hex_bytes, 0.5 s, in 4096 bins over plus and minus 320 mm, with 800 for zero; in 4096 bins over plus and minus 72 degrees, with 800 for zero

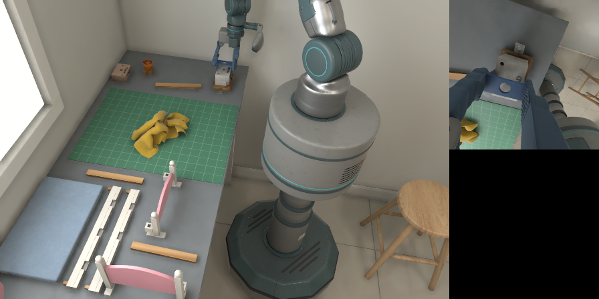R 70 873 1265, -2 99 -11, 99 0 -17, 63. Base. Camera 958, 3 73 68, 100 -5 0

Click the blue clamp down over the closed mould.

80A7FF84E800800800685800800800
